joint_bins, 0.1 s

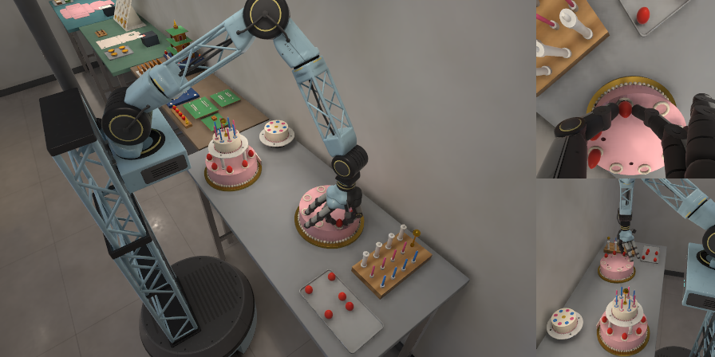R joints 19 58 -27 101 -137 -35 -38, 562 -415 111, -3 3 -100, -82 57 4, 20, tips 0 -23 176, 30 113 167, 0 20 178, -30 111 167. Torso joints 766. Camera 21 -992 1075, 32 65 -69, 86 -50 -8

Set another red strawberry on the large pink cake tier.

128 128 128 128 128 128 128 34 128 126 128 128 128 128 128 130 128 128 128 128 128
